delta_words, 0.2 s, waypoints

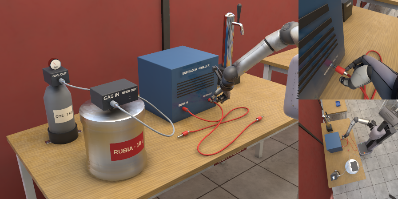R 286 685 1490, -66 73 17, 68 50 53, 11, tips 12 23 104, 13 56 105, 6 38 52, -9 36 47. Base. Camera 749, -2 41 91, 100 4 0

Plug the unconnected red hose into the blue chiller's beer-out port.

R right 3 down 1 near 3 cw 1 open 1t500500500i500500500m500500500r500500500 B500500500
